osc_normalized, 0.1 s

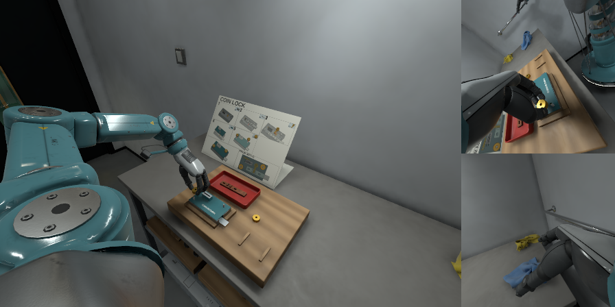R 425 -269 226, 36 77 -53, 92 -38 6, 96, tips 15 -12 123, 21 106 124, 4 106 125. L 309 536 107, 0 0 -100, -44 90 0, 16, tips 14 -32 124, 24 -63 125, 5 -64 125. Base. Head 55 34. Camera 124 72 570, 48 68 -55, 82 -58 0

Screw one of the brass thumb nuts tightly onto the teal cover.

[0.000, 0.000, 0.000, 0.000, 0.000, 0.000, -1.00, 0.000, 0.000, 0.000, 0.000, 0.000, 0.000, 0.000, 0.000, 0.000, -0.029, -0.011, -0.013, 0.000, 0.000, 0.000, 0.97, 0.000, 0.000, 0.000, 0.000, 0.000, 0.000, 0.000, 0.000, 0.000, 0.000, 0.000, 0.000, 0.000, 0.000]
